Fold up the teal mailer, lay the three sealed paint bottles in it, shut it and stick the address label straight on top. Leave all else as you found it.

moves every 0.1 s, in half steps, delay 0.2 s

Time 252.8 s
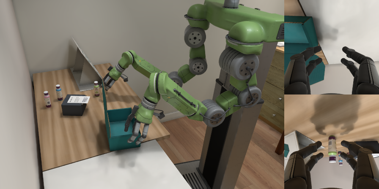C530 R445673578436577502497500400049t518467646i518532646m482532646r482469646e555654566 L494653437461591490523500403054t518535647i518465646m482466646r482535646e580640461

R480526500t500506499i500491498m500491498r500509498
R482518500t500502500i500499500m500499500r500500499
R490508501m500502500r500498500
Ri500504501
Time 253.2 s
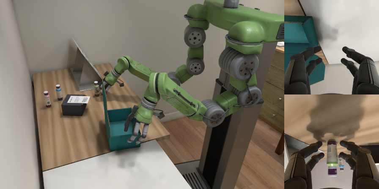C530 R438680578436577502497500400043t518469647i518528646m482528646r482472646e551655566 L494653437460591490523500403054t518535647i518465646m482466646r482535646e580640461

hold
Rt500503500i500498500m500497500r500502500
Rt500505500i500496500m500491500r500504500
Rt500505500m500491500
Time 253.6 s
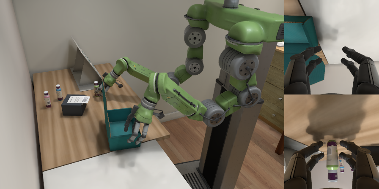C530 R437682579436577502497500400043t518471647i518529646m482530646r482471646e550655566 L494653437461591490523500403054t518535647i518465646m482466646r482535646e580640461

Rt500505500i500496500m500496500r500504500
Rt500505500i500496500m500501500r500504500
Ri500496500r500504500
Ri500496500r500504500
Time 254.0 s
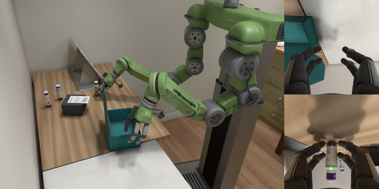C530 R437682579436577502497500400032t518477647i518525646m482523646r482475646e550655566 L494653437461591490523500403054t518535647i518465646m482466646r482535646e580640461

Rt500502499i500497499m500494499r500503499
Rt500506498i500492498m500488497r500508498
Rt500509497i500488496m500483495r500513496
Rt500509497i500488496m500484495r500514495
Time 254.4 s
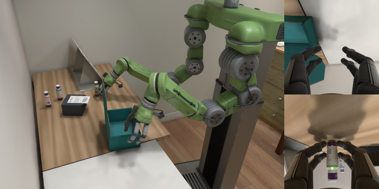C530 R437682579436577502497500400024t518481646i518520646m482524646r482478646e550655566 L494653437461591490523500403054t518535647i518465646m482466646r482535646e580640461

Rt500495502i500505502m500498501r500502501
hold
hold
Rr500503500
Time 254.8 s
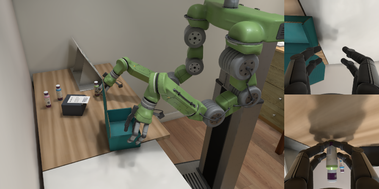C530 R437682579436577502497500400013t518485645i518513644m482522647r482478647e550655566 L494653437461591490523500403054t518535647i518465646m482466646r482535646e580640461

R504488498m500496499
R506464499r500504499
R517434493510490501500
R537412487524474500500m500495498r500505498
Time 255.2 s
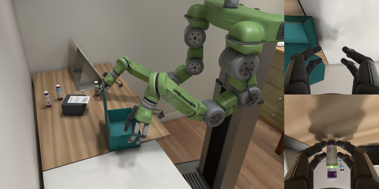C530 R437680578436577502497500400024t518480647i518520646m482522648r482478648e550655566 L494653437461591490523500403054t518535647i518465646m482466646r482535646e580640461

R552402481534460499500
R555408473542450498500m500494498r500505498
R553416467549444496500r500506498
R550424460553440495500m500494498
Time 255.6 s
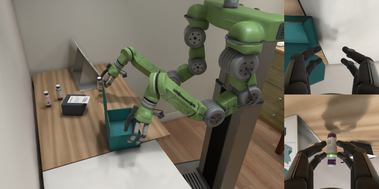C530 R445662576436576503519520404024t518480647i518520646m482522647r482478647e552652565 L494653437461591490523500403054t518535647i518465646m482466646r482535646e580640461

R548430452555438495500m500493498
R547438446554438497500r500506498
R546446438554438497500r500507498
R542454431555438495500m500492498
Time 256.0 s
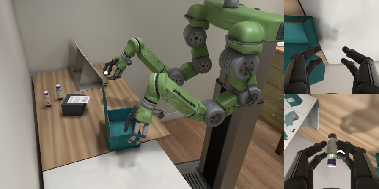C530 R456646566436577505557551435024t518480647i518520646m482522647r482478647e555647563 L494653437461591490523500403054t518535647i518465646m482466646r482535646e580640461

R541460427555438495500
R537466423553438495500r500507498
R533476419553438495500m500491497r500508498
R532486416553438495500
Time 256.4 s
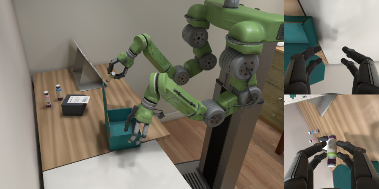C530 R465637551436577507576564492024t518480647i518520646m482522647r482479647e560641559 L494653437461591490523500403054t518535647i518465646m482466646r482535646e580640461

R528494414553438495500e504488482
R526500412553438495500m500490497e494498475
R522510410553440495500r500509497e492500473
R518516409553440495500e493498471
